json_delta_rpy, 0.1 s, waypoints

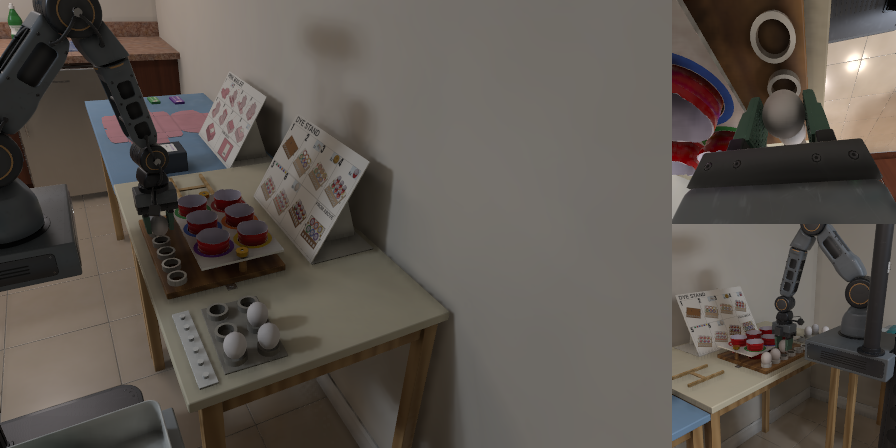R 364 79 77, 0 1 -100, -100 0 0, 43. Base. Camera 220 -1050 705, 44 75 -49, 88 -48 6

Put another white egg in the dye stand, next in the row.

{"arm": {"position": {"x": 0.7, "y": 1.7, "z": -18.0}, "grip": 0.40}, "base": {"forward": 0.3, "left": 0.0, "turn_left": 0.0}}
